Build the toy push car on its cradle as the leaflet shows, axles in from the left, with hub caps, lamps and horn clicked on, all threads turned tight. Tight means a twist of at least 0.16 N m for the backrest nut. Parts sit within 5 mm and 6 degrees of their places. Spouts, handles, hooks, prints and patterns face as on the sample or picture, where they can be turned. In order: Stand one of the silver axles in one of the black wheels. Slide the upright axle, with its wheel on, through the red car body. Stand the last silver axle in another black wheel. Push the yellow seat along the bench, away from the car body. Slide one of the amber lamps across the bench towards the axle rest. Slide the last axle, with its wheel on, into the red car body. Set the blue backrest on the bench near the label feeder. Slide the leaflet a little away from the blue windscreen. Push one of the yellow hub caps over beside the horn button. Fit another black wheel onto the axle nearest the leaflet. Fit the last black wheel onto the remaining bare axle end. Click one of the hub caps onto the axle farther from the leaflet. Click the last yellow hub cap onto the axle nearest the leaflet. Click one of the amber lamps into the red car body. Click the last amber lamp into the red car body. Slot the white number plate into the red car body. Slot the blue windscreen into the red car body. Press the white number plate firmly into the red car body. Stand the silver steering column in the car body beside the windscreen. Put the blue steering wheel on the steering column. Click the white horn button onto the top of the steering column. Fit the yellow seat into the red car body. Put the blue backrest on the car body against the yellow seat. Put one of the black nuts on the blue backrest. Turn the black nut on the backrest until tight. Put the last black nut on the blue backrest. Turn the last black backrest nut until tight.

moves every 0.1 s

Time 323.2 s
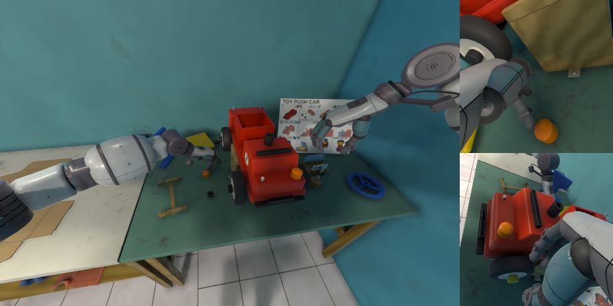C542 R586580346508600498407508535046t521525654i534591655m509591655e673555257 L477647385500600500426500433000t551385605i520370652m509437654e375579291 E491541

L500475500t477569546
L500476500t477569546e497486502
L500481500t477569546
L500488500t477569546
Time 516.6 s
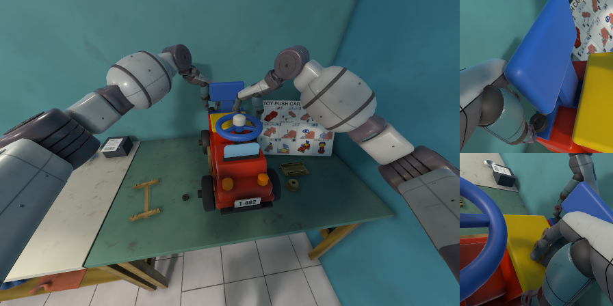C542 R522580394497600502419497559051t521522653i533594655m509594655e625579317 L483586433505600496434500425001t503456653i541426655m509444588e410554320 E491541

Lt499504500i501496499
Rm500500501 Lt506508500i494492500
Lt514511500i486490500
Lt518509500i483492500
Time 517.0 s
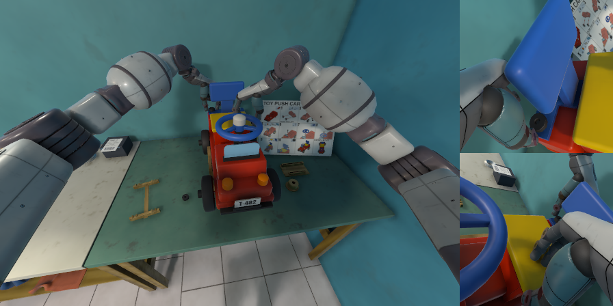C542 R522580394498600502419497559051t521522653i533593655m509594655e625579317 L483586433505600496434501425011t507463653i536419654m509444588e410555320 E491541

Lt513504500i487498500
Rm501500501 Lt508494499i494506499
Lt503487498i499514498
Ri500502500 Lt502484497i501515497
